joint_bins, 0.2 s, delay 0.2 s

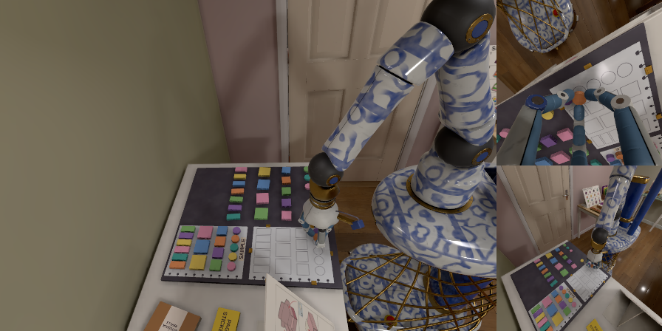R joints -22 22 -1 127 0 31 -10, 395 126 40, 0 0 -100, 86 51 0, 20, tips 0 -17 147, 16 9 147, -16 9 147. Torso joints 519. Base. Camera 473 565 715, 14 -72 -68, -99 -9 -11

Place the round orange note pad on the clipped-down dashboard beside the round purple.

128 131 128 128 128 125 128 10 128 128 128 128 128 128 128 128 128 128 128 128 128
